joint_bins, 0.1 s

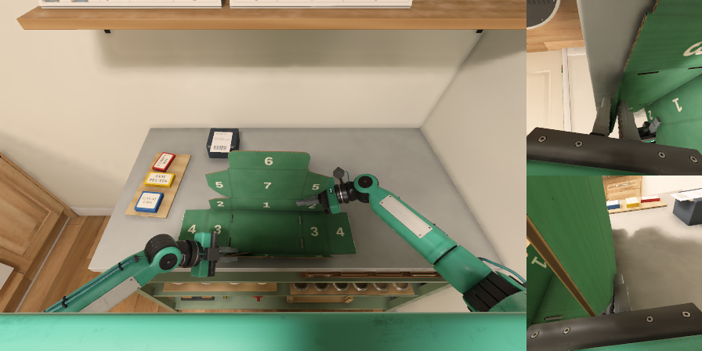R joints 23 36 -41 83 111 -60 92, 552 -123 919, 3 92 -39, 100 -2 3, 2. L joints 0 43 -41 119 56 -45 119, 380 89 895, 22 -72 -66, 95 -1 32, 12. Torso joints 809. Base. Head 0 52. Camera 129 0 1593, 62 0 -79, 0 -100 0

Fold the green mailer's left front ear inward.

128 128 128 128 128 128 129 0 129 137 128 127 142 134 120 84 127 128 128 128 128 128
